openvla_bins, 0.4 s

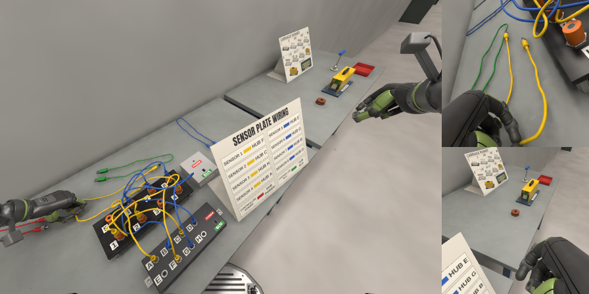R 356 -88 451, -36 37 86, 64 -57 52, 11, tips 18 29 107, 17 66 108, 7 44 74, -10 40 66, -21 39 59. L -503 236 592, 0 67 74, -55 62 -56, 0, tips 18 -36 107, 21 -50 108, 6 -44 63, -10 -42 57, -22 -42 51. Base. Head 0 48. Camera 619, 0 -67 -74

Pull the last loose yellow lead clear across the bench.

128 128 128 128 128 128 30 128 128 128 128 128 128 128 128 128 128 128 128 128 128 128 120 135 121 128 128 128 0 128 128 128 128 128 128 128 128 128 128 126 127 128 128 128 128 128 128 128 128
